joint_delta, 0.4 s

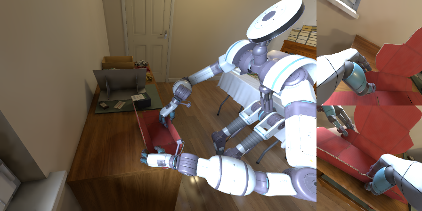R joints 72 31 -55 118 27 -95 58, 655 -25 25, -9 0 -100, 99 6 -9, 0, tips 23 47 153, 34 64 154, 6 65 152. L joints 64 50 -44 93 85 -30 46, 813 189 39, 6 -88 -48, -98 -14 12, 45, tips 21 -25 153, 30 -90 155, 6 -90 154. Torso joints 401. Base. Camera 926 737 726, -21 -80 -56, -97 23 4

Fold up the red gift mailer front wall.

R493500493492499506497500t503529488i495482492m500493497 L504474488534383501617499t500500500i500500500m500500500 B500500500
